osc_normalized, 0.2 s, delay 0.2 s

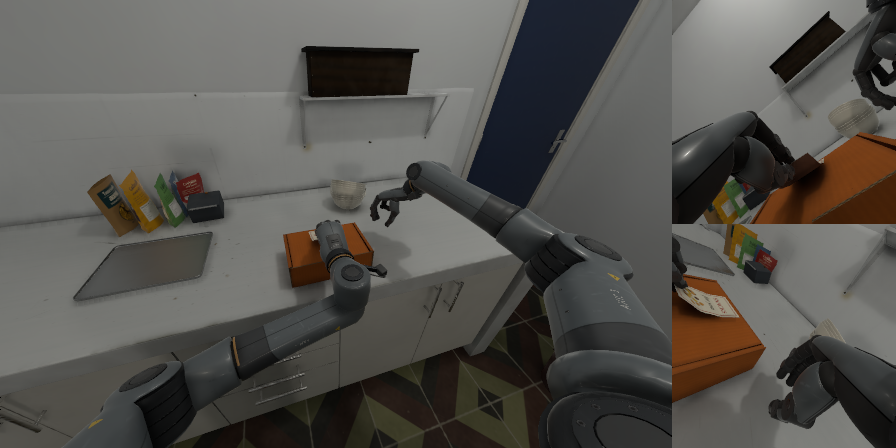R 702 -366 99, 2 15 -99, 87 48 9, 30, tips 16 24 124, 26 70 125, 6 70 125, -13 40 67. L 629 -156 127, 78 2 -63, -63 -1 -78, 0, tips 17 -38 123, 24 -50 125, 6 -52 124, -14 -42 56. Base. Head -17 34. Camera 135 -27 518, 79 -24 -56, -30 -96 0

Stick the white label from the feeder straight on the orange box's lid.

[-0.007, 0.250, 0.150, 0.037, -0.124, 0.401, 0.38, 0.000, 0.000, 0.000, 0.000, 0.000, 0.000, 0.000, 0.000, 0.000, 0.000, 0.000, 0.000, -0.006, 0.004, -0.045, -0.011, 0.081, 0.000, 1.00, 0.000, 0.000, 0.000, 0.000, 0.000, 0.000, 0.000, 0.000, 0.000, 0.000, 0.000, 0.000, 0.000, 0.000, 0.000, 0.000, 0.000]
